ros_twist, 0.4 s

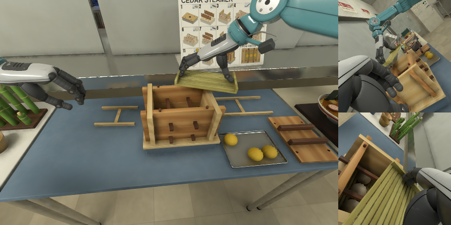R 571 -167 250, 8 -5 -100, 33 94 -2, 96, tips 15 -27 113, 21 129 107, 4 128 109. L 484 214 256, 7 -40 -91, -17 90 -40, 23, tips 15 -28 125, 24 -66 125, 6 -66 125. Base. Head -5 45. Camera 176 -8 499, 71 -7 -70, -9 -100 0

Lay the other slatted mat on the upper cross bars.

right_twist: {linear: {x: -0.049, y: 0.179, z: -0.042}, angular: {x: -0.02, y: -0.01, z: 0.72}}
right_gripper: {position: 0.096}
right_thumb: {thumb_x: 0.002, thumb_y: -0.001, thumb_z: -0.002}
right_index: {index_x: 0.000, index_y: 0.000, index_z: 0.000}
right_middle: {middle_x: 0.000, middle_y: 0.001, middle_z: -0.003}
left_twist: {linear: {x: 0.000, y: 0.000, z: 0.000}, angular: {x: 0.00, y: 0.00, z: 0.00}}
left_gripper: {position: 0.023}
left_thumb: {thumb_x: 0.000, thumb_y: 0.000, thumb_z: 0.000}
left_index: {index_x: 0.000, index_y: 0.000, index_z: 0.000}
left_middle: {middle_x: 0.000, middle_y: 0.000, middle_z: 0.000}
cmd_vel: {linear: {x: 0.000, y: 0.000}, angular: {z: 0.000}}
head: {pan: 0.00, tilt: 0.00}
